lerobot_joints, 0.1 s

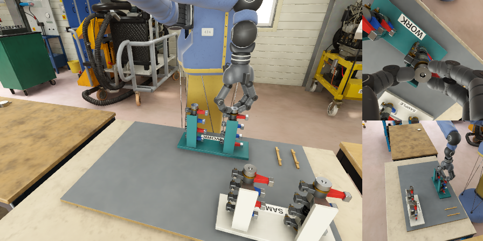R joints 107 23 -105 106 -77 12 64, 719 -15 195, 1 1 -100, -33 95 1, 19, tips 0 -24 159, 15 17 160, -15 18 160. Torso joints 686. Base. Camera 1341 -215 525, -86 0 -51, 1 100 -1
{"j1.pos": 107.0, "j2.pos": 22.8, "j3.pos": -105.3, "j4.pos": 106.4, "j5.pos": -76.6, "j6.pos": 11.9, "j7.pos": 64.0, "grip.pos": 12, "thumb_x.pos": 0.0, "thumb_y.pos": -23.6, "thumb_z.pos": 158.8, "index_x.pos": 15.2, "index_y.pos": 17.5, "index_z.pos": 159.8, "middle_x.pos": -15.2, "middle_y.pos": 17.9, "middle_z.pos": 159.7, "t1.pos": 685.8, "forward.pos": 0.0, "left.pos": 0.0, "turn_left.pos": 0.0}

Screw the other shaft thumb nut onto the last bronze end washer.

{"j1.pos": 106.3, "j2.pos": 22.9, "j3.pos": -104.3, "j4.pos": 106.4, "j5.pos": -77.6, "j6.pos": 11.2, "j7.pos": 85.4, "grip.pos": 3, "thumb_x.pos": 0.0, "thumb_y.pos": -17.9, "thumb_z.pos": 155.9, "index_x.pos": 15.2, "index_y.pos": 13.3, "index_z.pos": 158.0, "middle_x.pos": -15.2, "middle_y.pos": 12.7, "middle_z.pos": 157.2, "t1.pos": 685.5, "forward.pos": 0.0, "left.pos": 0.0, "turn_left.pos": 0.0}
